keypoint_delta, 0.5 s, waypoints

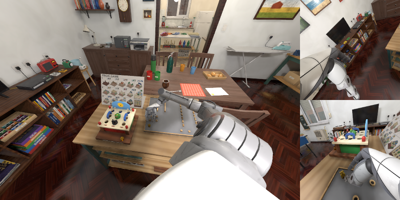R -1 663 490, -8 74 -66, -99 0 12, 9, tips 16 32 134, 17 68 136, 7 47 80, -11 44 71. L -512 226 -141, 0 100 0, 84 -1 -55, 104, tips 9 10 133, 25 -112 135, 6 -113 135, -11 -113 131. Base. Head -42 42. Camera 718, 0 67 74, 100 0 0

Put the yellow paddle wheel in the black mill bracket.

R497519483501500500501501501t500500500i500500500m499500500r500500500 L500500500500500500500500500 B500500500
